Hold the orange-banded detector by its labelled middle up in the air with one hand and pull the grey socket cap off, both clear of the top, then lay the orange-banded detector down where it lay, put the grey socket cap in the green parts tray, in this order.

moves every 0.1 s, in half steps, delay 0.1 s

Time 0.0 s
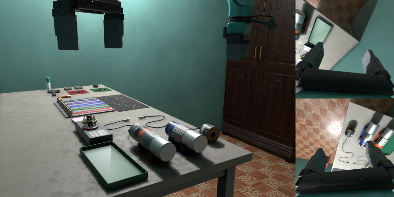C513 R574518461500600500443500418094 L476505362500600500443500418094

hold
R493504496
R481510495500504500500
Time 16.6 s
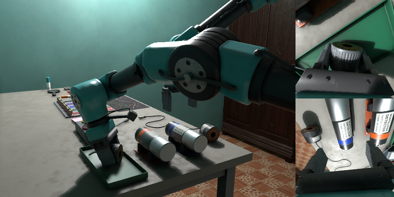C513 R527558456500600500412500452093 L474587423534594493480500402057

hold
hold
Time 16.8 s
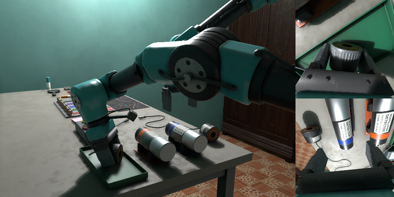C513 R527558456500600500412500452093 L474587423534594493480500402072

hold
hold
L500496500
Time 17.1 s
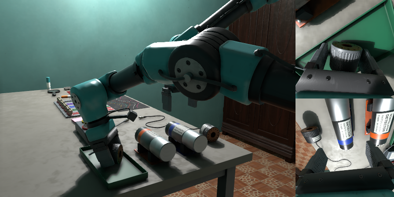C513 R527558456500600500412500452093 L474587423534594493480500402075

L500482500
L500460500500500500506
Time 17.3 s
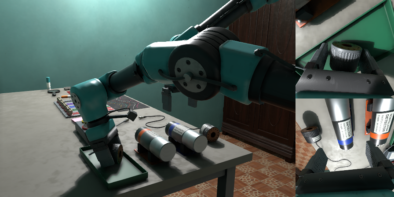C513 R527558456500600500412500452093 L474587423534594493480500402075

L500434500
L500414500500500500512
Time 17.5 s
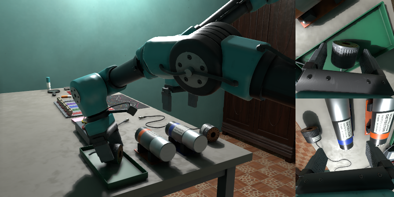C513 R527558456500600500412500452093 L474581423534594493480500402081

L500408500
L500418500500500500504
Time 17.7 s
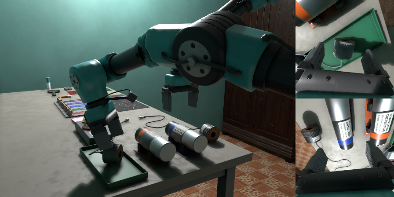C513 R527558456500600500412500452093 L475571423533594493480500402091

L500440500
L500462500
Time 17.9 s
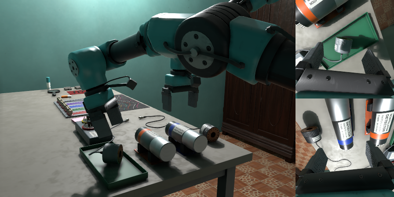C513 R527558456500600500412500452093 L474562423533594494480500402094

L500484500
hold
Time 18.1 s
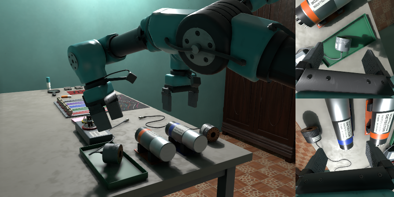C513 R527558456500600500412500452093 L475559423533594494480500402094

hold
hold
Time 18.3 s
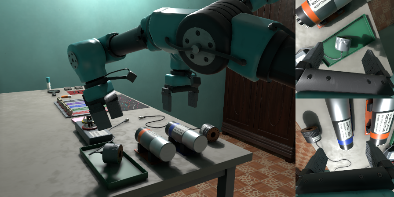C513 R527558456500600500412500452093 L475559423533594493480500402094

hold
hold
